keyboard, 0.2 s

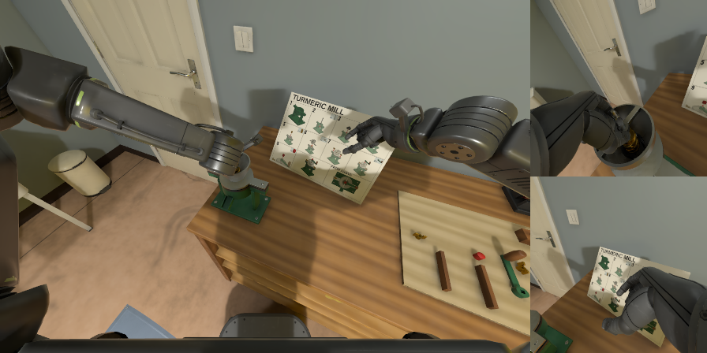R 197 277 346, -60 77 22, 34 0 94, 27, tips 12 12 105, 12 67 105, 6 37 62, -8 33 55, -18 33 50. L -93 382 386, 22 93 28, 63 8 -77, 7, tips 13 -28 103, 12 -56 105, 6 -38 52, -8 -36 47, -18 -35 43. Base. Head 0 49. Camera 599, 0 76 66, 100 0 0

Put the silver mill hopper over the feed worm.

L> f3 x7
